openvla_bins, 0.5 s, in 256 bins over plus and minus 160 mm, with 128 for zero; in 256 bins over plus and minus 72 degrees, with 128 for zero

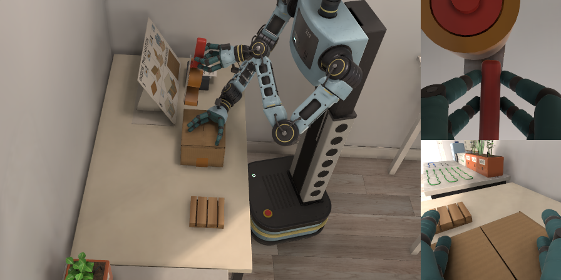R -23 -25 1919, -51 76 -42, -86 -42 29, 112, tips 19 -66 131, 19 66 131, -19 66 131, -19 -60 134. L -38 -292 1756, -96 10 25, -7 80 -59, 15, tips 18 15 130, 19 -16 131, -19 -16 131, -19 15 130. Base. Camera 1609, 6 -64 -77

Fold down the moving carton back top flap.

127 128 129 128 128 128 255 128 128 128 128 128 128 128 127 128 128 122 125 144 104 205 130 131 124 0 128 128 128 128 128 128 128 128 128 128 128 128 128 128 128
